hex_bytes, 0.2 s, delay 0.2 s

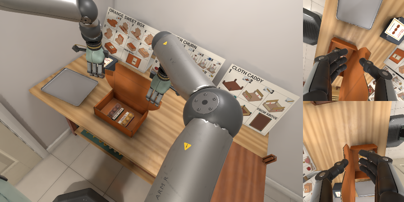R 135 574 454, 2 100 4, -54 4 -84, 27, tips 0 -22 144, 23 22 146, 0 22 146, -23 22 146. L -142 577 582, 6 99 9, 16 -10 98, 31, tips 0 24 144, 23 -23 146, 0 -24 146, -23 -24 146. Base. Camera 828, 15 79 59, 98 -19 0

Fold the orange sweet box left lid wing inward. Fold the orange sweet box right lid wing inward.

7FB7D88047F48087E2C478008008008008008008008008008008008007D09307FA88B8149A0C0C80084E80D8007DA8008007F98008007F9800800800800
